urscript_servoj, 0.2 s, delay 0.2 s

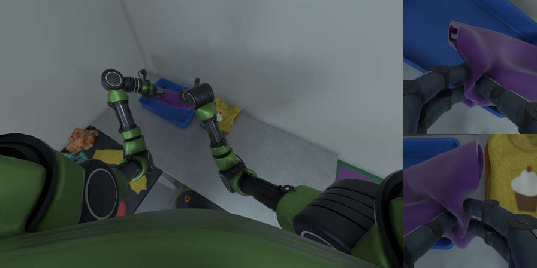R joints -36 21 113 4 -84 135, 571 80 228, 49 -13 -86, -32 -95 -4, 7, tips 0 -21 145, 12 2 147, -12 3 146. L joints 22 21 112 62 -108 96, 606 282 227, 49 -15 -86, 2 -98 19, 4, tips 0 14 145, 12 -9 145, -12 -6 145. Torso joints 598. Base. Head 5 62. Camera 98 7 784, 46 4 -88, 9 -100 0
servoj([-0.6315, 0.3737, 1.9789, 0.0714, -1.4685, 2.3625]) # right
rq_move(242) # right
set_thumb([0.000, -0.021, 0.145]) # right
set_index([0.012, 0.002, 0.147]) # right
set_middle([-0.012, 0.003, 0.146]) # right
servoj([0.3783, 0.3610, 1.9581, 1.0775, -1.8811, 1.6680]) # left
rq_move(246) # left
set_thumb([0.000, 0.014, 0.145]) # left
set_index([0.012, -0.009, 0.145]) # left
set_middle([-0.012, -0.006, 0.145]) # left
set_torso([0.598])
set_base([0.000, 0.000, 0.0000])
set_head([0.0888, 1.0828])

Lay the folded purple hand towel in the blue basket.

servoj([-0.7074, 0.4908, 1.7225, -0.1536, -1.3068, 2.5241]) # right
rq_move(254) # right
set_thumb([0.000, -0.002, 0.137]) # right
set_index([0.012, -0.012, 0.139]) # right
set_middle([-0.012, -0.010, 0.139]) # right
servoj([0.4362, 0.5436, 1.5933, 1.1581, -1.9181, 1.4029]) # left
rq_move(255) # left
set_thumb([0.000, -0.005, 0.136]) # left
set_index([0.012, 0.003, 0.140]) # left
set_middle([-0.012, 0.007, 0.140]) # left
set_base([0.000, 0.000, 0.0003])
